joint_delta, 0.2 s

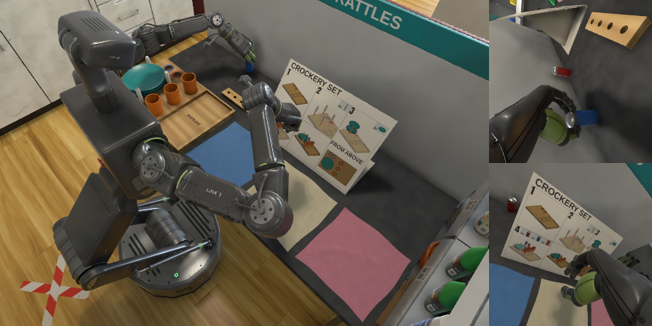R joints 128 71 -102 128 -100 86 -115, 414 -287 1019, 0 1 -100, 98 -18 0, 21, tips 15 29 124, 24 65 125, 7 65 125, -10 40 66, -21 39 59. L joints 80 33 -75 52 108 -55 -88, 695 204 870, 51 3 -86, -7 100 -1, 29, tips 15 -25 124, 23 -68 125, 6 -70 125, -10 -41 59, -21 -41 53. Torso joints 323. Base. Camera -82 -699 1753, 37 44 -82, 77 -64 0

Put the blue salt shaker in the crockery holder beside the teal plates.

R500500500500500500500499t500500500i500500500m500501499r500500499l500500500 L503504500507498499506485t500495499i500502499m500503499r499499499l501501501 B500500500
